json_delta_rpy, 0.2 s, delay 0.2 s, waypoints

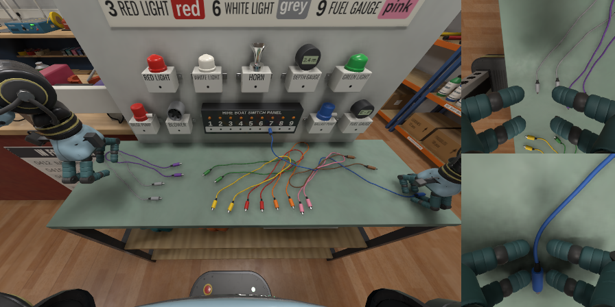R 379 -637 -5, 0 0 -100, 99 14 0, 15, tips 19 -15 109, 19 16 109, -19 15 109, -19 -16 109. L 369 325 172, 0 0 -100, 100 1 0, 25, tips 19 20 109, 19 -21 109, -19 -21 109, -19 21 109. Base. Head 0 48. Camera 131 -1 503, 67 0 -74, 0 -100 0

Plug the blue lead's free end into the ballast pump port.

{"right": {"position": {"x": -0.2, "y": -0.2, "z": -6.1}, "rotation": {"roll": -0.3, "pitch": 0.4, "yaw": 0.6}, "grip": 0.00, "thumb": {"thumb_x": 0.0, "thumb_y": 8.5, "thumb_z": -0.4}, "index": {"index_x": 0.0, "index_y": -8.2, "index_z": -0.5}, "middle": {"middle_x": 0.0, "middle_y": -1.6, "middle_z": -0.4}, "ring": {"ring_x": 0.0, "ring_y": 2.1, "ring_z": 0.2}}, "left": {"position": {"x": -0.1, "y": 0.7, "z": -0.2}, "rotation": {"roll": -0.1, "pitch": 0.0, "yaw": -0.6}, "thumb": {"thumb_x": 0.0, "thumb_y": 0.0, "thumb_z": 0.1}, "index": {"index_x": 0.0, "index_y": 0.4, "index_z": 0.6}, "middle": {"middle_x": 0.0, "middle_y": 0.4, "middle_z": 0.6}, "ring": {"ring_x": 0.0, "ring_y": -0.5, "ring_z": 0.6}}, "base": {"forward": -0.1, "left": -0.1, "turn_left": 0.0}, "head": {"pan": -1.0, "tilt": -0.6}}
